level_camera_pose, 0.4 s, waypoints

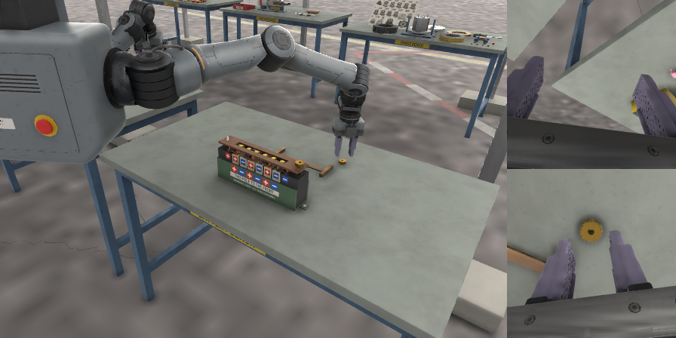R 318 608 1116, 0 100 0, 100 0 3, 38. L -383 392 1447, 2 93 36, -100 0 5, 94. Base. Camera 660, 0 52 85, 100 -1 0
R579652529500600500600500503038 L404598612502593536400500505094 B500500500

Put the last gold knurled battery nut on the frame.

R579661530500600501600500503038
